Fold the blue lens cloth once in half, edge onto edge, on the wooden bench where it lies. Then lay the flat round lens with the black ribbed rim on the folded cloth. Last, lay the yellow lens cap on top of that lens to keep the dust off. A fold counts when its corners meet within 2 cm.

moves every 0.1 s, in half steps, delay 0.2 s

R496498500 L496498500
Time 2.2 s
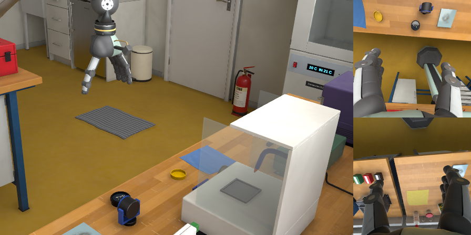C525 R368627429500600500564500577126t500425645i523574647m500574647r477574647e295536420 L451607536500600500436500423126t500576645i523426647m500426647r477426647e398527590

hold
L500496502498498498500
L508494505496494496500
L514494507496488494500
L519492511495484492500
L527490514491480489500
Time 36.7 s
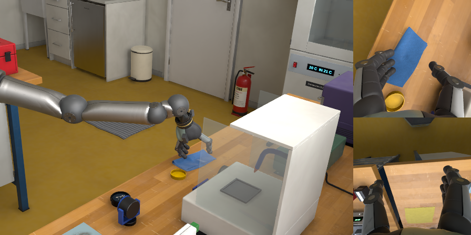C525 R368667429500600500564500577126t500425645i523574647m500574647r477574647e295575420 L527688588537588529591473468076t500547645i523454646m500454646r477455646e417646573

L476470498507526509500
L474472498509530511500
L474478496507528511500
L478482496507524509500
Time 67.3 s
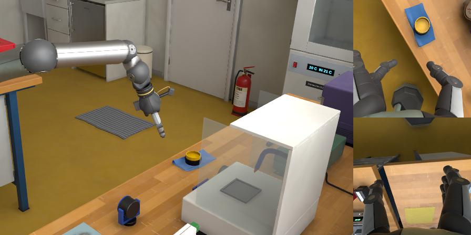C525 R368667429500600500564500577126t500425645i523574647m500574647r477574647e296575420 L491666585533593515527506404064t500542645i523398629m500460646r477397629e404590535

hold
hold
hold
hold
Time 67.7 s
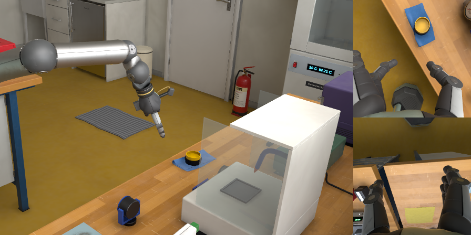C525 R368667429500600500564500577126t500425645i523574647m500574647r477574647e296575420 L491666585533593515527506404064t500542645i523398629m500460646r477397629e404590535

hold
hold
hold
hold
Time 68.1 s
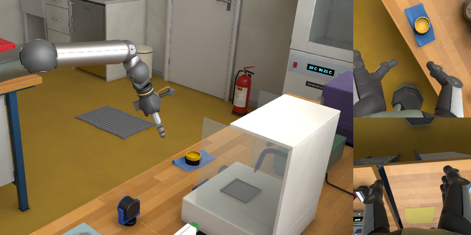C525 R368667429500600500564500577126t500425645i523574647m500574647r477574647e296575420 L491666585533593515527506404064t500542645i523398629m500460646r477397629e404590535

done
